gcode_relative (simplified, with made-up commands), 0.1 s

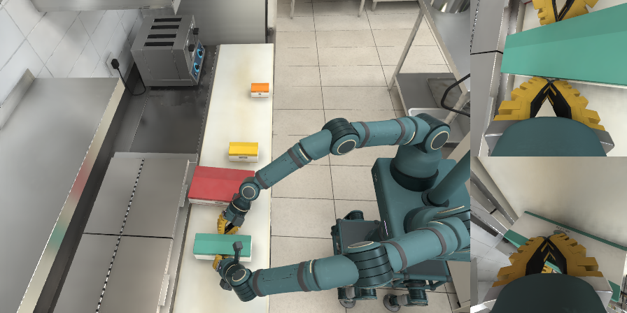R 769 154 75, 48 52 -70, -82 0 -57, 0. L 767 264 76, 49 -52 -70, -82 0 -57, 0. Camera 610 573 1148, 11 -57 -81, -99 -8 -8

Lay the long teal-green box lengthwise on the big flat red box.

T1 G91 G1 X1.7 Y-11.3 Z12.3 A-0.1 B0.0 C-0.2 S0.0
T2 G91 G1 X2.3 Y-12.0 Z12.4
